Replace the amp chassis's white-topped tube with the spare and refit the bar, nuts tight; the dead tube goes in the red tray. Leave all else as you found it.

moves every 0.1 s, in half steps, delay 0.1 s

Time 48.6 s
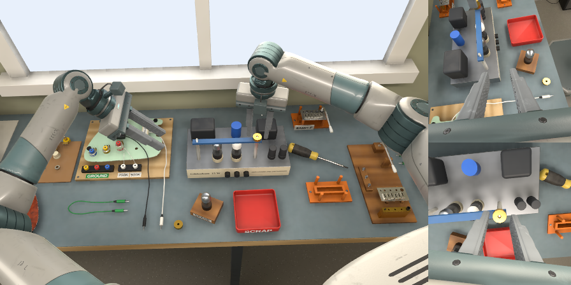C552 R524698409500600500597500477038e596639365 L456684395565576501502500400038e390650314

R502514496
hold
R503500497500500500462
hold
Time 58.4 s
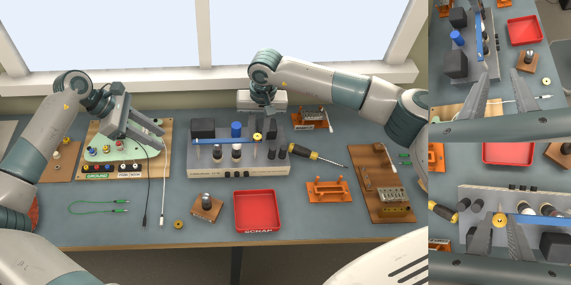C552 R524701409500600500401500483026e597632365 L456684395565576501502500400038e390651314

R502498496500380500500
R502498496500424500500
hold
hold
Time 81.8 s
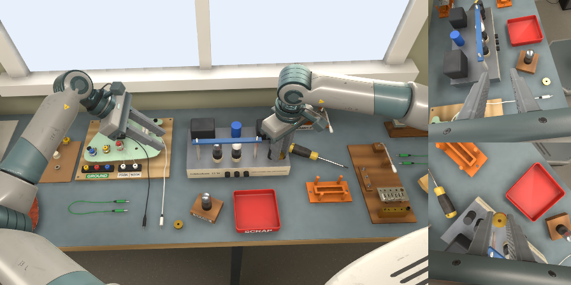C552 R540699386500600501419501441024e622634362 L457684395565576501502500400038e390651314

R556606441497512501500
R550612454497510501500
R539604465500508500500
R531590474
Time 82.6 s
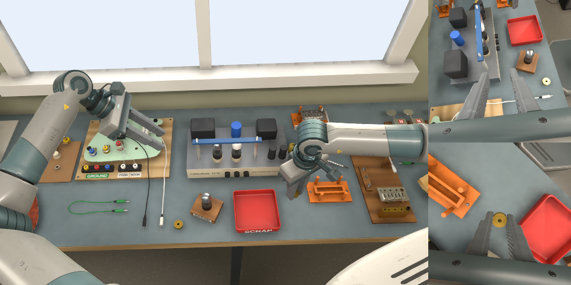C552 R551729376500600499415500448024e633651356 L456684395565576501502500400038e390651314

R503554497
R502550496
R501536498
R501518498
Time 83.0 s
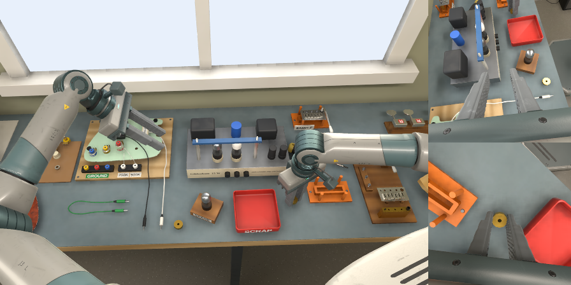C552 R551738376500600499415500448024e632656355 L456684395565576501502500400038e390651314

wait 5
R501500498
hold
hold
R500500500500500500519 L533504510
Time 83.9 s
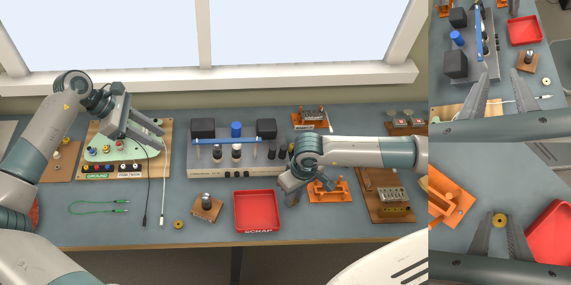C552 R551739376500600500415500448024e632657355 L456684395565576501502500400038e390651314

L565510522
L602518536
R503494499 L621522542
R503466497502500501500 L631524544
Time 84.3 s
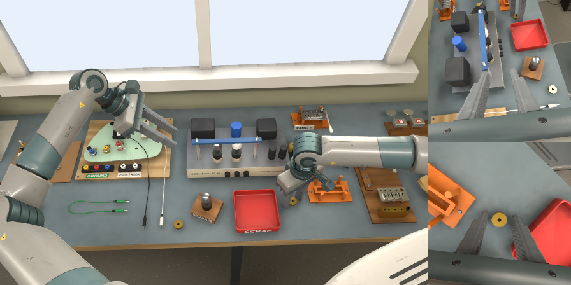C552 R551739376500600499415500448043e632657355 L470687400565576501502500400038e396654321

R503430499 L630522543
R501396498507502503500 L612520538
R499376502514504504500 L589516530
R499368506523508508500 L557508518
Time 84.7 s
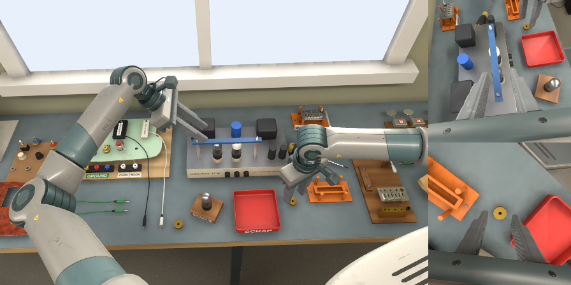C552 R551725376499600503414501448043e634649356 L489691407564576501502499400038e407658332

R500368515530510511500
R499384522537514514500
R499402528543514517500
R499424532546516520500
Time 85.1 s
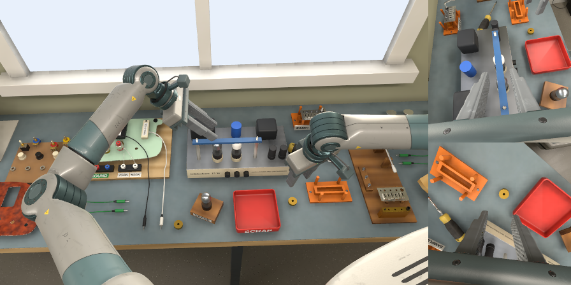C552 R550705380493597523411504455043e640640356 L492691408564576501502500400038e410658334

R500438535550516522500
R500446535549516523500
R500450535549514523500
R500450535548514525500
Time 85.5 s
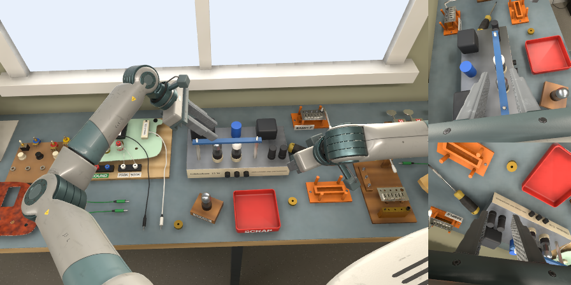C552 R550696386485585550407504464043e645640353 L492691408565576501502500400038e410658334

R499452532546512524500
R499464522533508519500
hold
hold
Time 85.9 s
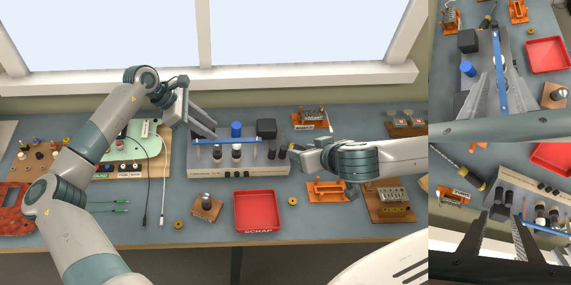C552 R550690390479572566405500470043e648643351 L492691408565576501502500400038e410658334

hold
hold
L518518499
L533538499
L542552499
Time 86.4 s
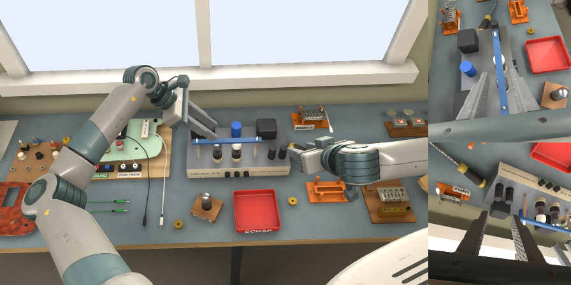C552 R550690390479571567405500470043e649644351 L493693408565576501502500400038e411660334

L541548500
L540544498
L536538498
L525526498
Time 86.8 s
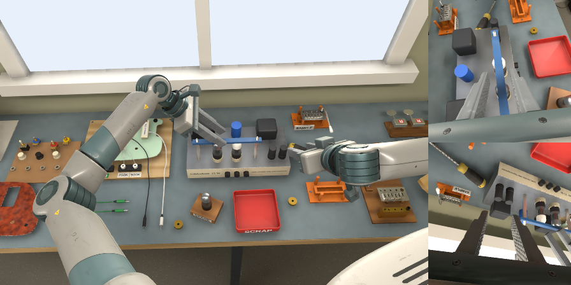C552 R550690391479571567405500470043e649644351 L500701409565576501502500400038e414664335

hold
hold
hold
L501498498500498500462
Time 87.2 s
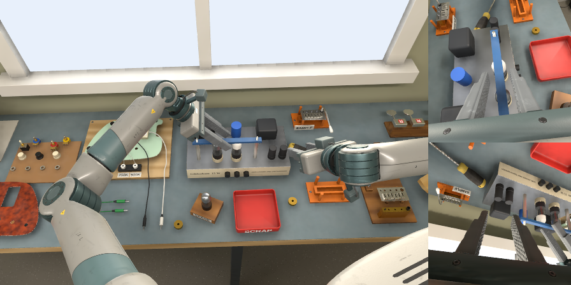C552 R550690391479571567405500470043e649644351 L502704409564576501502500400038e415665335

hold
hold
hold
hold
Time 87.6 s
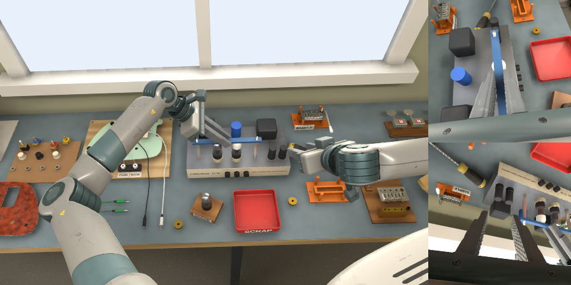C552 R550690391479571567405500470043e649644351 L502704409565576502503500400015e415665335

hold
L499482497
L499466497
L501448498
L498442495
L474440489
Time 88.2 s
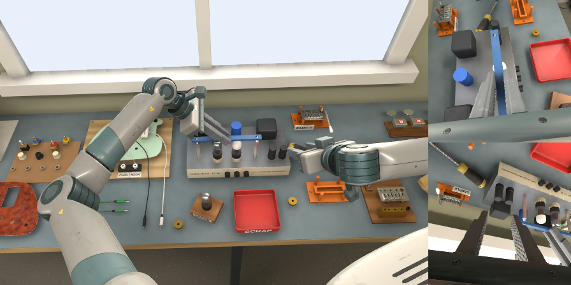C552 R550690391479571567405500470043e649644351 L502699409564576502503500400015e415662336

L444444482
L408464475
R496498498 L383484469
R476506505 L371498466
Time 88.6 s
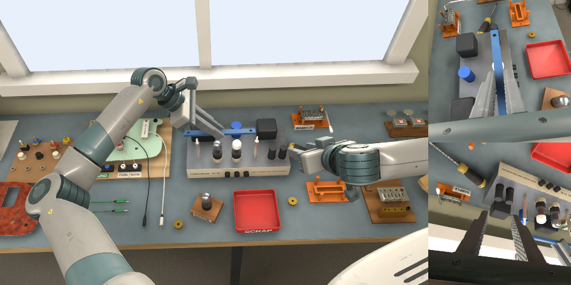C552 R550690391479571567405500470043e649644351 L492691406564577502503500400015e407658331

R450514511 L367504464
R420526520 L367506466
R402530525 L367506466
R392534527 L367508466
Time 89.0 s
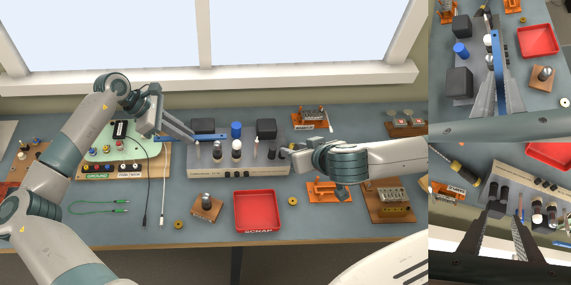C552 R541693393479571567405500470043e638647355 L470692401565576502503500400015e396656320

R389534526 L373504467
R391532525 L391504470
R398530523 L415502476
R413526519 L448500484
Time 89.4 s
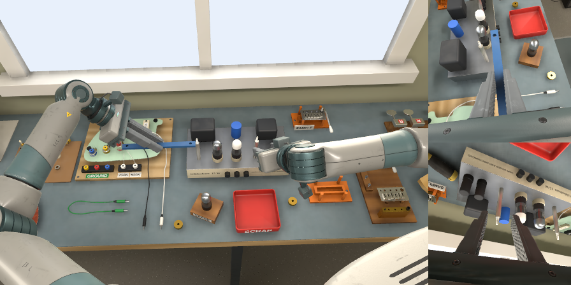C552 R523699398479571567405500470043e620651360 L449693396565576502503500400015e389654311

R432522516 L476500490
R458512510
hold
hold
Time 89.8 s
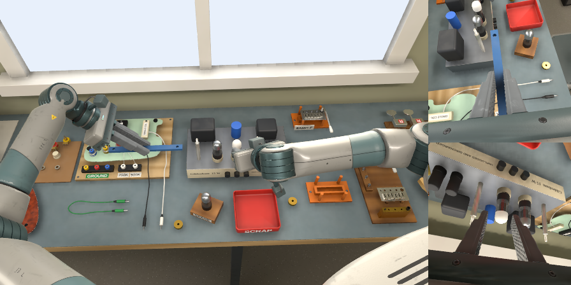C552 R512702401479571567405500470043e611653361 L444693395565576502503500400015e388653310

hold
R502498496
hold
R498506506
R494520519
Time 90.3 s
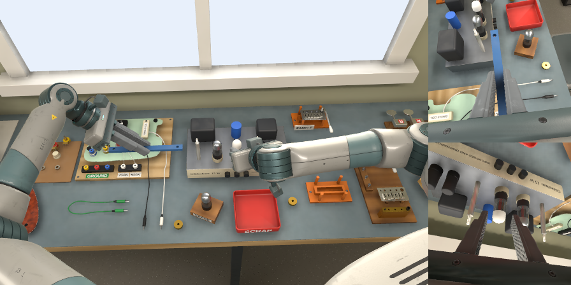C552 R511702401479571567405500470043e610653361 L444693395565576502503500400015e388653310

R490534533
R490540537
R489540536
R489536535
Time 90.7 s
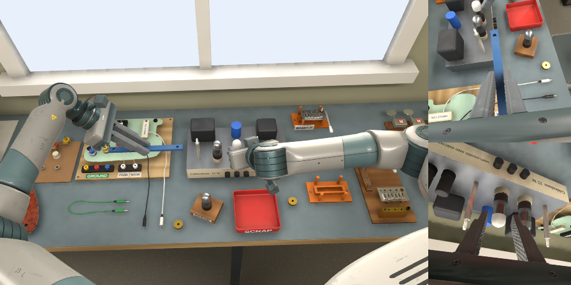C552 R509708406479571567405500470043e608655361 L445693395565576502503500400015e388653310

R492528529
R496516518
hold
R503500499
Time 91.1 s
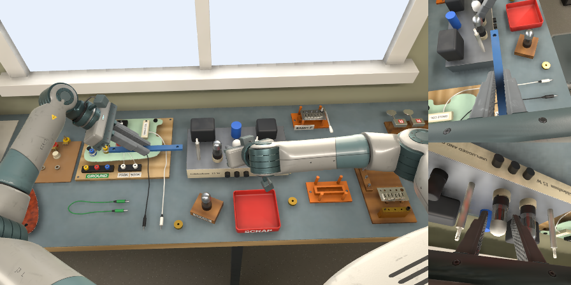C552 R508713411479571567405500470043e607657360 L445693395565576502503500400015e388653310

hold
R503498497500500500460
R502498496500500500460
R502498496500500500465
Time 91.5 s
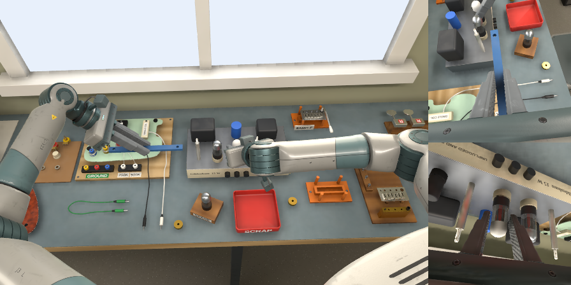C552 R508713411479571567405500470028e607657360 L445693395565576502503500400015e388653310

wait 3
R501490498
R501482498
R501472498
R502464496
R502458496
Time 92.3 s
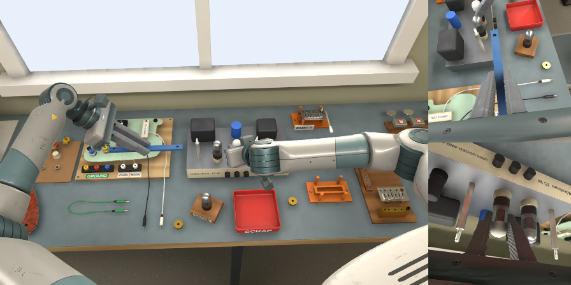C552 R508711411479571567405500470028e607655361 L445694395565576502503500400015e388653310

R502462496
R503454499
R504450500
R503460499
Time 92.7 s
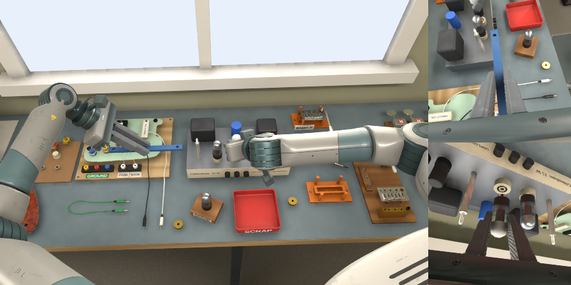C552 R508704411479571567405500470028e607651362 L444694395565576502503500400015e388653310

hold
hold
hold
hold
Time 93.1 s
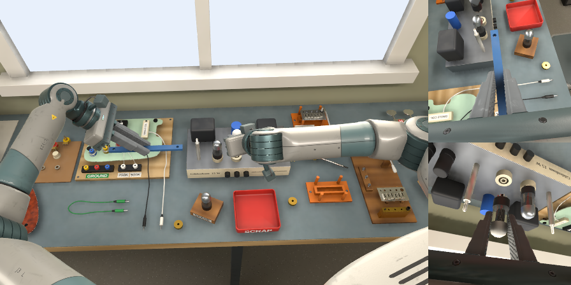C552 R508700411479571567405500470028e607649362 L445693395565576502503500400015e388653310

R504468480
R504438460499502502500
R507408438494508515500e511474505
R510400422484518532500 L502496496
R517416416467534560500
